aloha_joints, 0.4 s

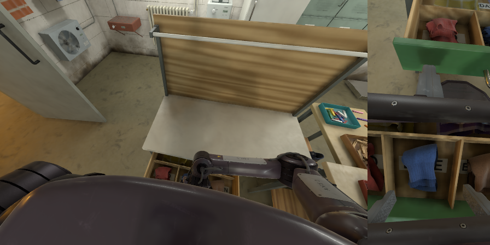R joints 46 20 -101 109 -77 -52 170, 222 -20 814, 9 1 -100, 13 -99 0, 110. L joints -37 42 -78 89 77 -1 42, 82 220 761, 79 0 -62, 0 -100 -1, 0. Torso joints 827. Base. Head 12 56. Camera 121 16 1526, 55 11 -83, 20 -98 0
[-0.642, 0.727, -1.357, 1.552, 1.347, -0.015, 0.740, 0.00, 0.809, 0.344, -1.754, 1.902, -1.351, -0.907, 2.962, 1.00, 0.827, 0.000, 0.000, 0.000, 0.201, 0.978]

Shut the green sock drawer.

[-0.669, 0.691, -1.271, 1.509, 1.278, 0.021, 0.750, 0.00, 0.863, 0.568, -1.756, 2.117, -1.347, -0.945, 2.962, 1.00, 0.826, 0.000, 0.000, 0.000, 0.201, 0.977]
